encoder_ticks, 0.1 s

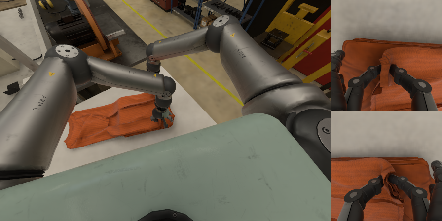R joints 89 15 -118 75 -54 10 -115, 592 -58 94, 1 16 -99, -4 -99 -16, 1, tips 0 -9 146, 23 83 143, 0 10 147, -23 86 141. L joints 89 -9 -116 96 -72 -3 103, 372 -51 94, 1 15 -99, 3 99 15, 2, tips 0 12 146, 23 -79 144, 0 -8 147, -23 -88 141. Torso joints 853. Base. Camera 117 -19 739, 42 -13 -90, -29 -96 0
3066,2215,700,2898,1438,2164,741,1,0,-9,146,23,83,143,0,10,147,-23,86,141,3060,1945,724,3145,1225,2019,3224,2,0,12,146,23,-79,144,0,-8,147,-23,-88,141,853,0,0,2048

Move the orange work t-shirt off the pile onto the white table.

3081,2214,710,2909,1425,2169,752,0,0,4,140,23,79,145,0,-9,138,-23,80,145,3090,1954,732,3176,1225,2040,3239,0,0,-4,139,23,-78,145,0,14,136,-23,-88,140,853,0,0,2048
